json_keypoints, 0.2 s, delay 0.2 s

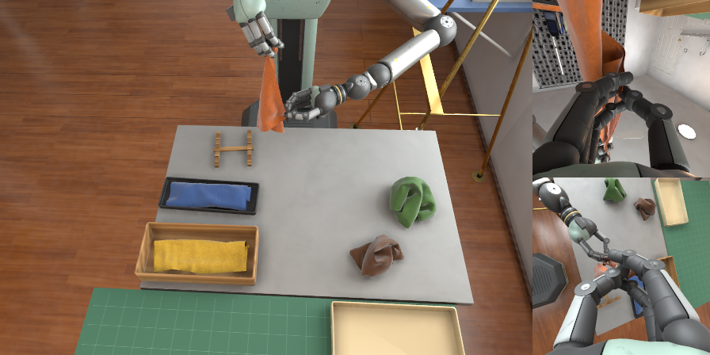R 614 -43 1214, 37 47 -80, 93 -18 32, 0, tips 0 2 142, 23 -7 143, 0 15 149, -23 -4 143. L 632 3 997, 45 -89 -1, 89 45 1, 0, tips 0 4 144, 23 6 143, 0 -9 149, -23 6 143. Base. Camera 1421 11 1870, -54 -6 -84, -5 100 -4
{"right": {"points": [568.8, -98.7, 1310.3, 604.3, -40.8, 1210.8, 622.8, -44.5, 1217.3], "thumb": [0.0, 2.3, 142.4], "index": [23.0, -7.4, 142.8], "middle": [0.0, 14.9, 149.3], "ring": [-23.0, -4.4, 143.2]}, "left": {"points": [577.2, 110.3, 998.1, 640.5, 7.8, 997.2, 622.6, -1.2, 997.1], "thumb": [0.0, 4.5, 144.1], "index": [23.0, 5.9, 142.7], "middle": [0.0, -9.0, 149.4], "ring": [-23.0, 5.6, 143.4]}, "base": [0.0, 0.0, 0.000]}

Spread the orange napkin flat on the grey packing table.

{"right": {"points": [568.9, -98.7, 1310.4, 604.4, -40.9, 1210.9, 622.9, -44.5, 1217.4], "thumb": [0.0, 12.6, 136.0], "index": [23.0, -7.6, 142.7], "middle": [0.0, -3.0, 142.7], "ring": [-23.0, -4.6, 142.6]}, "left": {"points": [577.2, 110.3, 998.0, 640.5, 7.9, 997.1, 622.6, -1.2, 997.0], "thumb": [0.0, -8.7, 136.6], "index": [23.0, 5.3, 142.5], "middle": [0.0, 7.5, 142.1], "ring": [-23.0, 6.0, 142.6]}, "base": [0.2, -0.1, 0.000]}
